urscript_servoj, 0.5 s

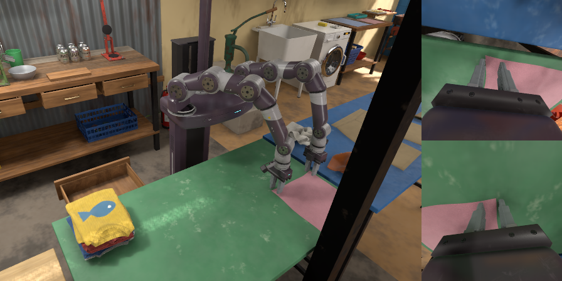R joints -28 65 12 71 -1 32 -61, 492 38 820, 2 0 -100, -100 1 -2, 32. L joints 11 69 -7 97 1 20 -103, 497 275 819, 3 0 -100, 100 -1 3, 30. Torso joints 759. Base. Camera 1102 -834 1709, -66 52 -55, 59 81 6
servoj([-0.4874, 1.1320, 0.2028, 1.2337, -0.0126, 0.5570, -1.0665]) # right
rq_move(169) # right
servoj([0.1967, 1.2065, -0.1270, 1.6881, 0.0209, 0.3423, -1.7959]) # left
rq_move(174) # left
set_torso([0.759])
set_base([0.000, 0.000, 0.0000])

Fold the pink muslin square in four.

servoj([-0.4872, 1.1360, 0.2054, 1.2323, -0.0134, 0.5498, -1.0661]) # right
servoj([0.1970, 1.2111, -0.1251, 1.6850, 0.0217, 0.3369, -1.7969]) # left
